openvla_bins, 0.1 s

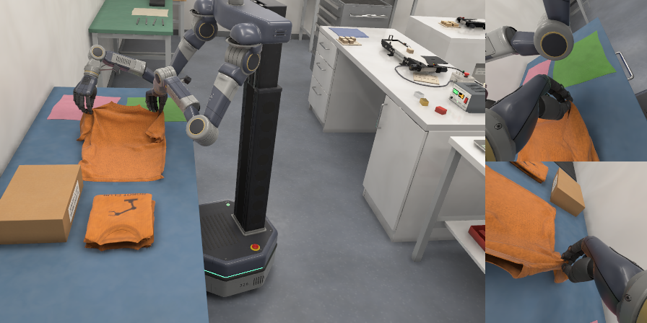R -640 -217 1837, -9 88 47, -20 44 -87, 0, tips 14 47 121, 24 57 126, 4 58 126, -13 51 122, -28 52 109. L -353 -219 1883, -9 83 56, 46 53 -71, 0, tips 15 -49 121, 23 -58 126, 4 -55 125, -12 -50 122, -27 -52 109. Base. Camera 1727, 7 -85 -52

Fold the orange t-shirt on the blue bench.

126 131 141 130 128 128 0 128 128 128 128 128 128 128 128 128 128 128 128 128 128 128 126 132 140 126 129 127 0 128 128 128 128 128 128 128 128 128 128 128 128 128 128 128 128 128 128
